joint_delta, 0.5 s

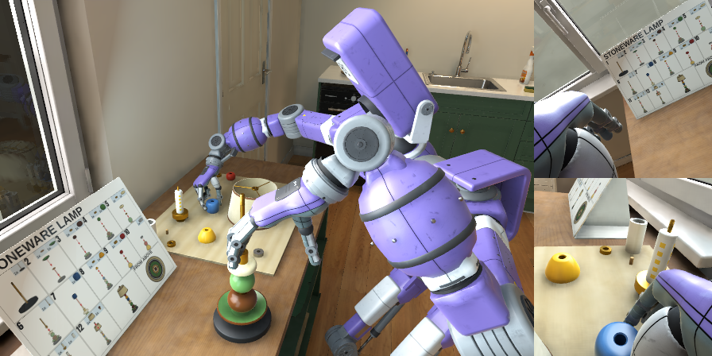R joints 95 81 -91 59 148 -61 -59, 440 -509 36, -15 38 -91, 94 35 -1, 26, tips 15 17 124, 15 74 125, 6 43 67, -10 40 59. L joints 111 54 -36 109 83 -102 22, 493 230 362, 0 0 -100, -91 42 0, 96, tips 15 12 123, 21 -106 124, 4 -106 125, -13 -107 122. Torso joints 372. Base. Camera 675 669 722, -31 -84 -44, -94 34 3

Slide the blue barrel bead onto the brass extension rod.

R562562548652388502649485t501514498i502486497m500500496r500501498
